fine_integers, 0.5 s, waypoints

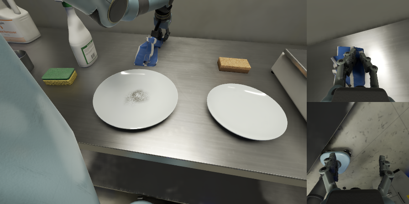R 485 -406 839, 0 0 -100, 0 -100 0, 104. L 588 648 917, 30 35 -89, 50 -85 -16, 12. Camera 117 64 1240, 39 55 -73, 82 -58 0
48536,-40580,83861,31409,7,-5,10400,58837,64834,91666,-27242,-6932,-5667,1246

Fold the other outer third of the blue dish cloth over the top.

48569,-40545,83866,31410,8,-10,10400,58718,66213,93416,-26699,-8340,-5451,3047
